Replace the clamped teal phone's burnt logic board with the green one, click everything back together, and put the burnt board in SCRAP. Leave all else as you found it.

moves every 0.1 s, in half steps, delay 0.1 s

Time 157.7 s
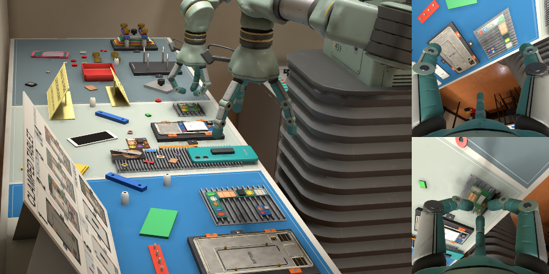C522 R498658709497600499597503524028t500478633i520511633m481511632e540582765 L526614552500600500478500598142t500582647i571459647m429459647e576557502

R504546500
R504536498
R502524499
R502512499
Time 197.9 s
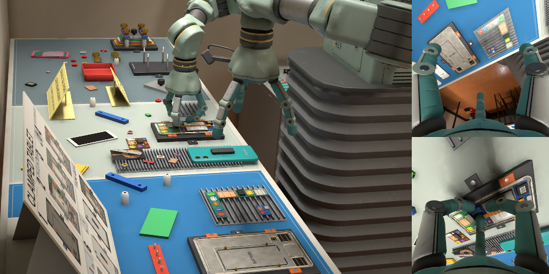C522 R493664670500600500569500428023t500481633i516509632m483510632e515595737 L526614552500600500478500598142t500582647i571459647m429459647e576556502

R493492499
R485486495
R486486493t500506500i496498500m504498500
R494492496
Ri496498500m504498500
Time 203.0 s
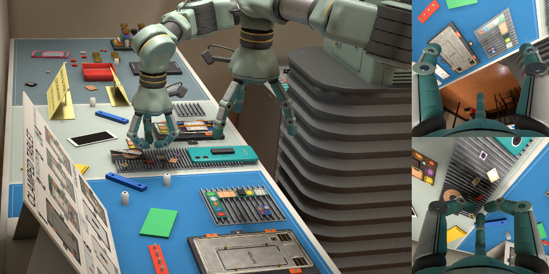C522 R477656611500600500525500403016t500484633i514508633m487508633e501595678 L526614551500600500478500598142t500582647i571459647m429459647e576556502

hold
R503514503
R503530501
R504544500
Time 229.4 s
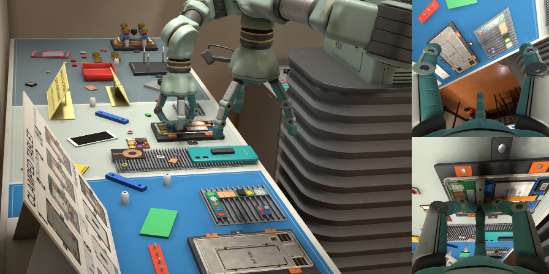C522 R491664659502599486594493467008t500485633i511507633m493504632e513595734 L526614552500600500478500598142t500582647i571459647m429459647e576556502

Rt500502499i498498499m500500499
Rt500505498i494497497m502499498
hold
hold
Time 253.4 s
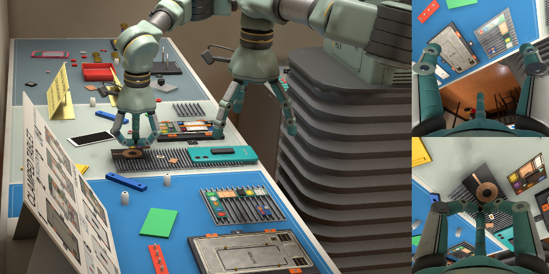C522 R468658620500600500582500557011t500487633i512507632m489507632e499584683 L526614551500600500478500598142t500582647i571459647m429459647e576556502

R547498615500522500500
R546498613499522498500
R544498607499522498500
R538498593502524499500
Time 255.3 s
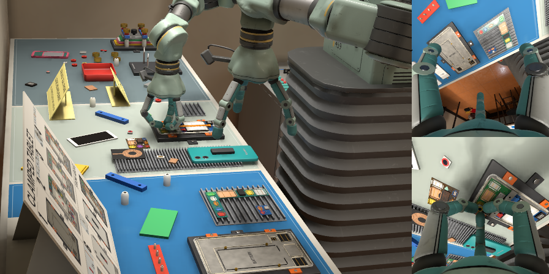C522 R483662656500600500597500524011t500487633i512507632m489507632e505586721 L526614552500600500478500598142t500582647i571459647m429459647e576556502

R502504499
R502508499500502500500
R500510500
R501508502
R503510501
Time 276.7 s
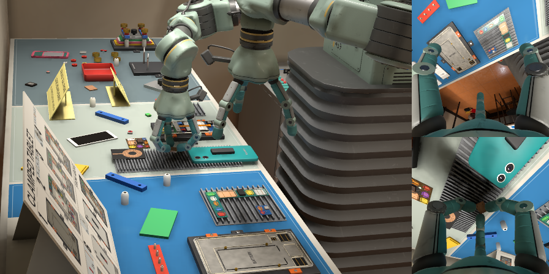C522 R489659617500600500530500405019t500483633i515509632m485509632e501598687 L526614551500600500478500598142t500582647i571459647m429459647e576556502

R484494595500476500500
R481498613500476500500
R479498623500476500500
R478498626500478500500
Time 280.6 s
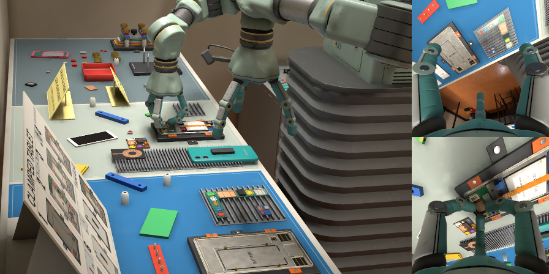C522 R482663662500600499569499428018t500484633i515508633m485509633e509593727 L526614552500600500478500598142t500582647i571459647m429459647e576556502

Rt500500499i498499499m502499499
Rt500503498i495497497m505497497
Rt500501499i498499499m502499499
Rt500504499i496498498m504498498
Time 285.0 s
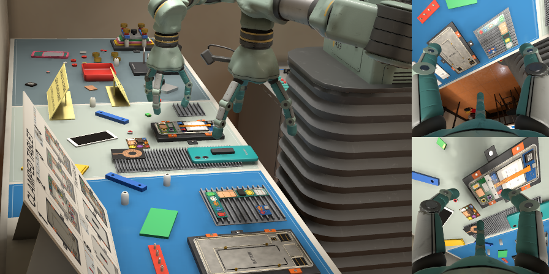C522 R482647662500600500569500428105t500439650i552530651m448530650e508584728 L526614552500600500478500598142t500582647i571459647m429459647e576556502

Rt500491498
Ri503502499
hold
hold
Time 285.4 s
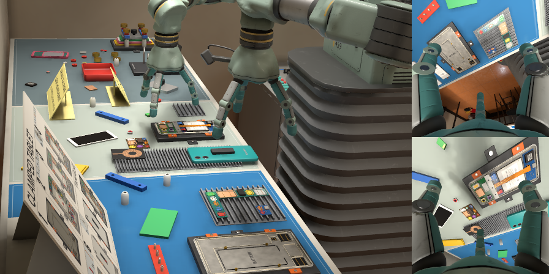C522 R482647662500600500569500428142t500418647i570540647m430540647e508584728 L526614552500600500478500598142t500582647i571459647m429459647e576556502

R502498499t500506500i497498500m504498500
R501498497t500513500i490494500m510494500
R499498492i490494500m510494500
R496498484t500509499i491495499m509495499
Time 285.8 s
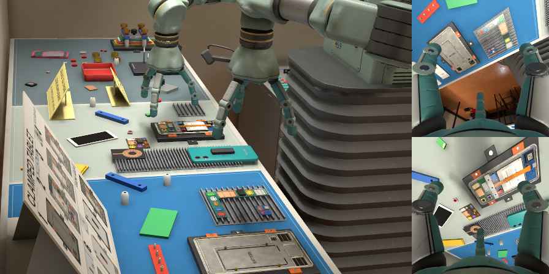C522 R482647662500600500569500428137t500424647i567538647m434538647e508584728 L526614552500600500478500598142t500582647i571459647m429459647e576556502

R490500476t500506500i491495500m509495500
R488500470t500505500i491495500m510494500
R486502465t500505500i490494500m511494500
R485502463t500506500i490495500m510494500
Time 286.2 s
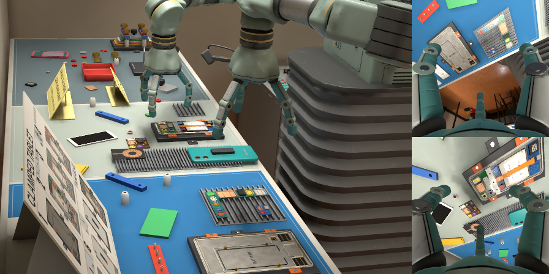C522 R480647658500600500569500428111t500434647i555531647m446531647e506584724 L526614552500600500478500598142t500582647i571459647m429459647e576556502

R484502461t500508500i490495500m510494500
R484502461t500508500i490494500m510494500
R484502461t500509500i490494500m510494500
R484502461t500509500i496497500m504498500
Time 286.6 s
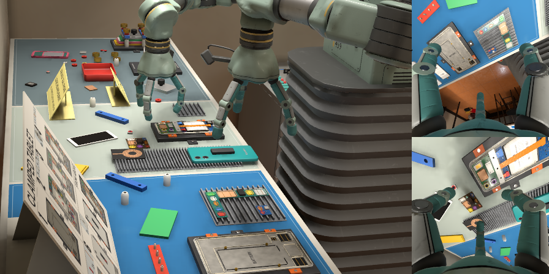C522 R477648651501600500569500428087t500443647i543525647m458524647e503585717 L526614552500600500478500598142t500582647i571459647m429459647e576556502

R484502461t500509500i496497500m504498500
R484504461t500511500i497498500
R484504461t500502500i495497499m505497499
R484504461t500505499i489494498m510495498
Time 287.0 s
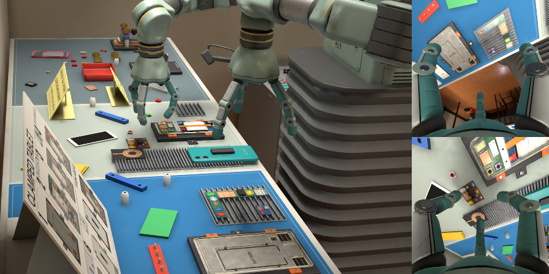C522 R473649644501600500569500428070t500455647i537521647m464521647e501585709 L526614551500600500478500598142t500582647i571459647m429459647e576556502

R484502461t500501500i499500500m501500500
R485502463t500507499i495498499m504498499
R484502461t500502500i504503501m495502501
R484502461
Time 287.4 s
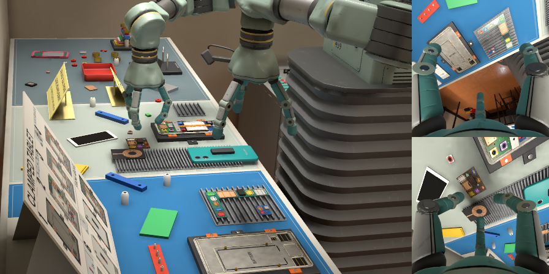C522 R470650637501600500569500428059t500459646i531518646m469518646e500586701 L526614551500600500478500598142t500582647i571459647m429459647e576556502

R484502461499502503500m496502501
R485502463i502501500
R485502463
R486500465500500500500
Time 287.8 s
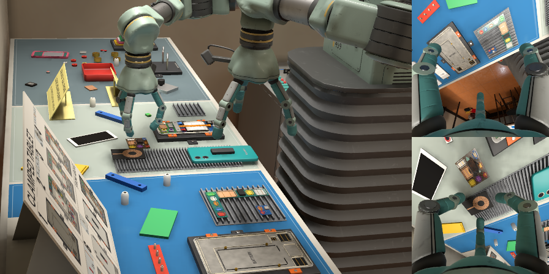C522 R467651629500600500568500427063t500460646i534520647m466519647e499586692 L526614551500600500478500598142t500582647i571459647m429459647e576556502

R488500470
R490500476
R494500485
R497500493
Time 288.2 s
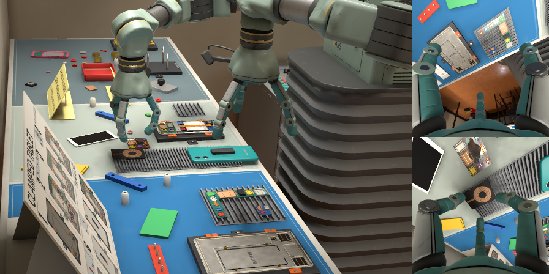C522 R464652623500600500568500427064t500460646i534520647m466519647e499586684 L526614551500600500478500598142t500582647i571459647m429459647e576556502

R499502498
R501506502
hold
hold
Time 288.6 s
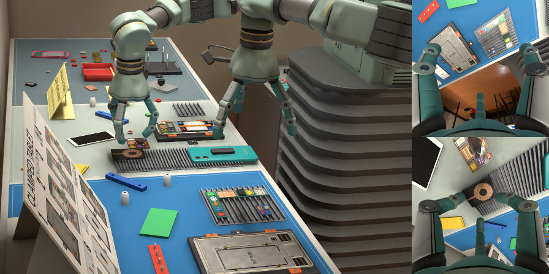C522 R463652622500600500569500427064t500460646i534520647m466519647e499587683 L526614551500600500478500598142t500582647i571459647m429459647e576556502

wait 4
R502498506
hold
hold
hold
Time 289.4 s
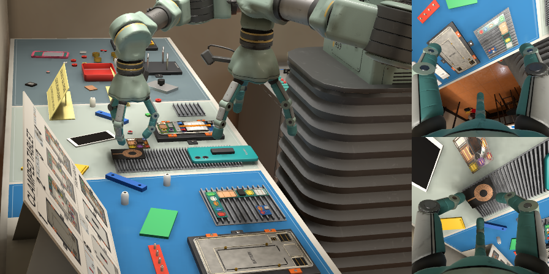C522 R463653622500600500568500427064t500460646i534520647m466519647e499587683 L526614551500600500478500598142t500582647i571459647m429459647e576556502

R506514504500502500500
R509530507500504500500
R510544509500504500500
R507544508500504500500
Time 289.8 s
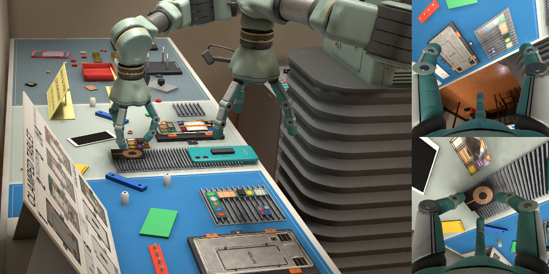C522 R464657623500600500567500426064t500460646i534520647m466520647e499589683 L526614551500600500478500598142t500582647i571459647m429459647e576556502

R506534504
R503524503
R503510503
R503504503
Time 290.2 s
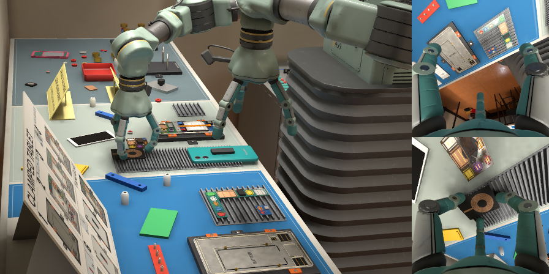C522 R464663623500600500566500425064t500460646i534520647m466520647e500593684 L526614551500600500478500598142t500582647i571459647m429459647e576556502

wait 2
Rt500503500i497498500m504498500
Rt500510500i496497500
Ri496497500m504498500
Rt500504500i496497500m504498500
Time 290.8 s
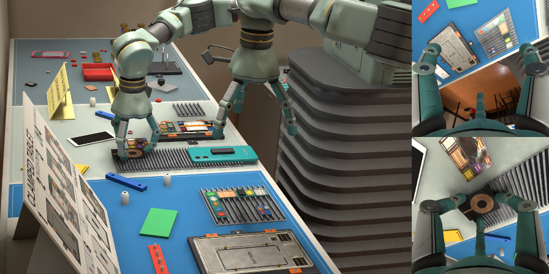C522 R465663623500600500566500425058t500464646i532519647m468518647e500594684 L526614551500600500478500598142t500582647i571459647m429459647e576556502

Rt500502500i496498500m504497500
Rt500499500i496498500m504497500
Rt500502499i497499499m503498499
Rt500507498i493496497m508495497
Rt500511497i488493496m513492495
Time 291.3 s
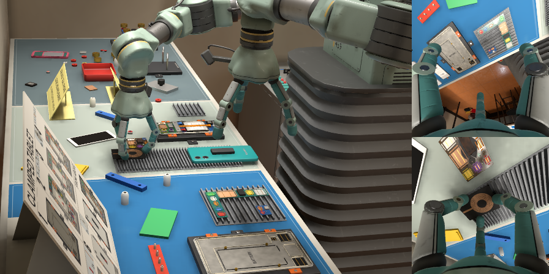C522 R465663623500600500566500425050t500467646i528516646m471517647e500594684 L526614551500600500478500598142t500582647i571459647m429459647e576556502

Rt500512497i487492496m514492495
hold
Ri487493495
R501498502
R501492502
R501482502
R503468503
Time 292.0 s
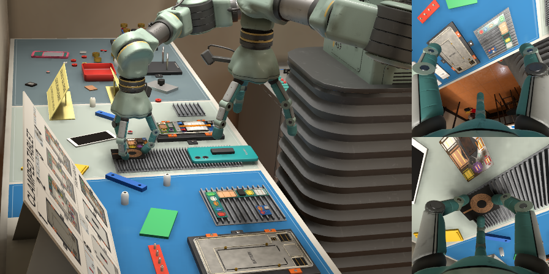C522 R464663623500600500566500425049t500468647i528516646m472518646e500594683 L526614551500600500478500598142t500582647i571459647m429459647e576556502

R503460503
R503468503
hold
hold
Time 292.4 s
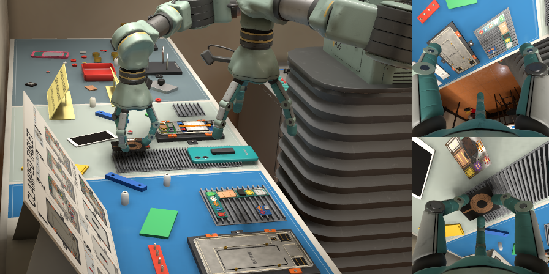C522 R465658623500600500566500425049t500468647i528516646m472518646e500590684 L526614551500600500478500598142t500582647i571459647m429459647e576556502

R501498502
hold
R501496502
R504490505
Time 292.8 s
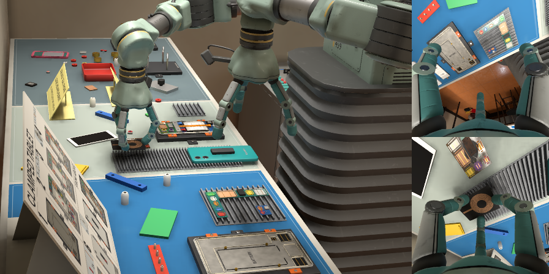C522 R464657623500600500566500425049t500468647i528516646m472518646e500590684 L526614551500600500478500598142t500582647i571459647m429459647e576556502

R507482508
R516476517
R526476533
R541482553500498500500
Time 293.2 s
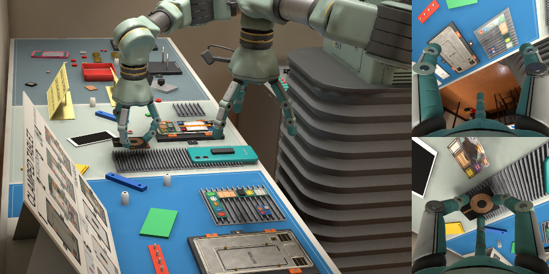C522 R465655624500600500566500425049t500468647i528516646m472518646e499589686 L526614551500600500478500598142t500582647i571459647m429459647e576556502

R557490572
R569496586
R578498596
R581498599
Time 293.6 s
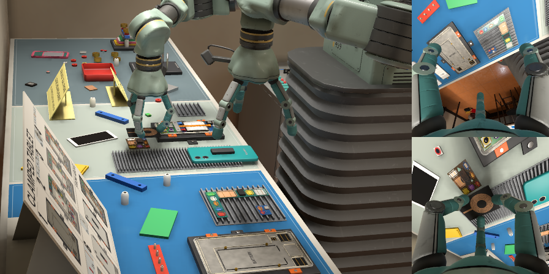C522 R474653635499600500567501426049t500468647i528516646m472518646e500588701 L526614551500600500478500598142t500582647i571459647m429459647e576556502

R581498599499498498500
R580498597
R576498592
R566498579
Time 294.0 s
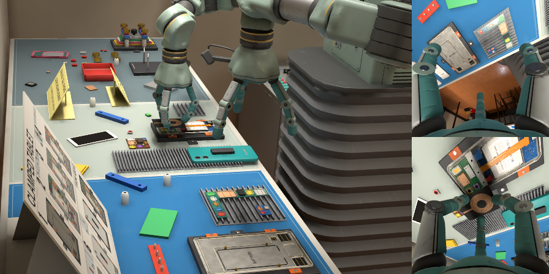C522 R489653653499600499568500426049t500468647i528516646m472518646e505589721 L526614552500600500478500598142t500582647i571459647m429459647e576556502

R554500564500498500500
R537506543
R524514527
R512522513
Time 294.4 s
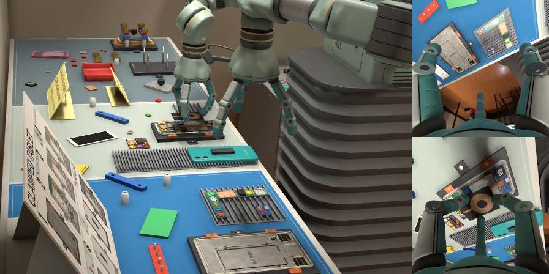C522 R499654665499600499568500427049t500468647i528516646m472518646e512589734 L526614552500600500478500598142t500582647i571459647m429459647e576556502

R506526504502500499500
R503518501
hold
hold
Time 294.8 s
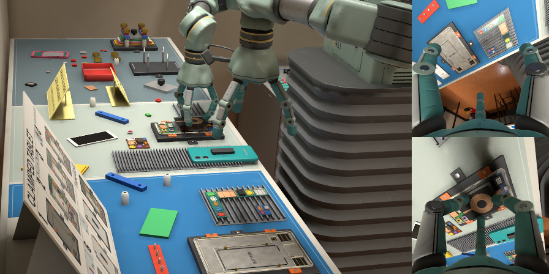C522 R501658666500600500568500427049t500468647i528516646m472518646e513592735 L526614552500600500478500598142t500582647i571459647m429459647e576556502

hold
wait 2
R499498498
hold
R501498497
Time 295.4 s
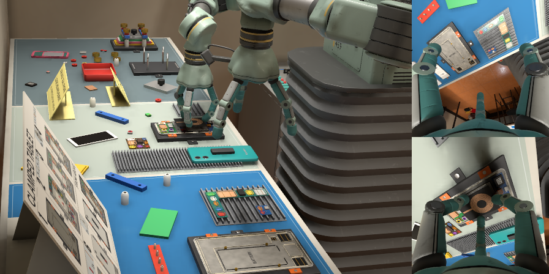C522 R500658666500600500568500427049t500468647i528516646m472518646e513592735 L526614552500600500478500598142t500582647i571459647m429459647e576556502

hold
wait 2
R503502501
R503508501
R503510501
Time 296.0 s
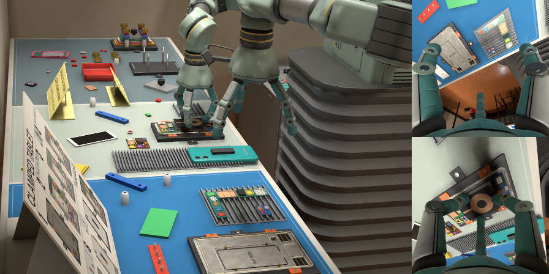C522 R500659666500600500568500427049t500468647i528516646m472518646e513592735 L526614552500600500478500598142t500582647i571459647m429459647e576556502

R503510501
R503510501
R503512503
R504516505
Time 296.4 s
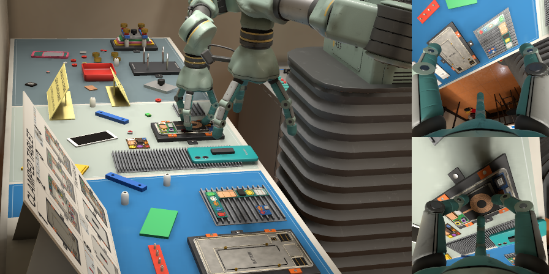C522 R500660666500600500568500427049t500468647i528516646m472518646e513593735 L526614552500600500478500598142t500582647i571459647m429459647e576556502

R504522505
R506522504
hold
R506520504
hold
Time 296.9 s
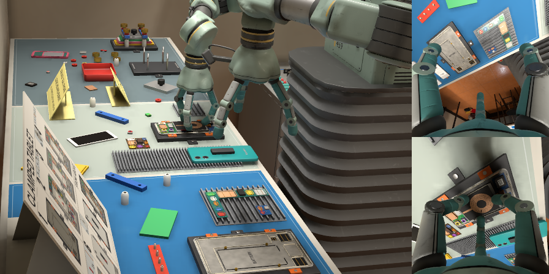C522 R500661666499600500568501427049t500468647i528516645m472518646e513593735 L527614551500600500478500598142t500582647i571459647m429459647e576556502

hold
R503508503
R502498499
R502496499t500507498i492496498m509494498
R502496499499500498500t500500499i499500500m501498500
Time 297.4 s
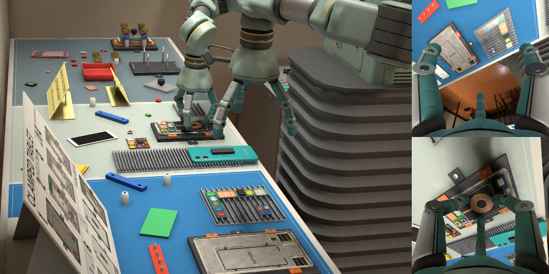C522 R500661666500600500568500427049t500468647i528516646m472518646e513593735 L526614552500600500478500598142t500582647i571459647m429459647e576556502

Rt500495500i504503501m496501501
Rt500494500i505504501m495501501
Rt500493501i506504501m494502501
Ri507505500
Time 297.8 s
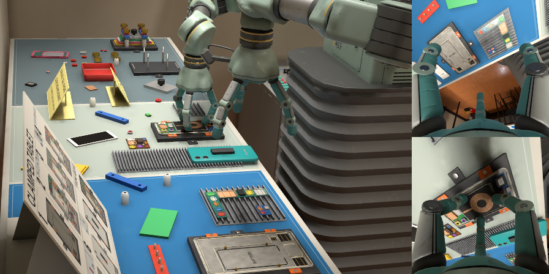C522 R500661666500600500568500427055t500463646i529517646m469518647e513593735 L526614552500600500478500598142t500582647i571459647m429459647e576556502

R503498501t500499500i503502500m499500500
R503496501t500501500
R503486501i499499500
R503470501
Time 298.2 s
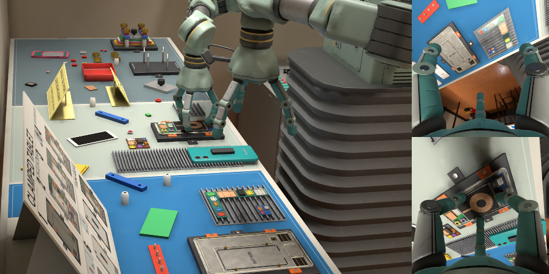C522 R500660666500600500568500427062t500461647i534520646m467519647e513593735 L526614552500600500478500598142t500582647i571459647m429459647e576556502

R501452502
R501440502
R503440501
R502448499
